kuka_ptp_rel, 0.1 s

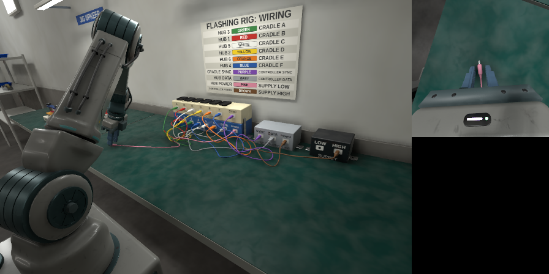R joints -17 45 42 95 -9 38 -62, 400 474 27, -17 38 -91, 90 43 1, 24. Torso joints 462. Base. Camera 22 -413 382, 68 61 -40, 64 -77 -9

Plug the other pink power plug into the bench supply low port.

PTP_REL {A1 0.26, A2 0.32, A3 0.23, A4 0.22, A5 -0.09, A6 -0.41, A7 -0.54}
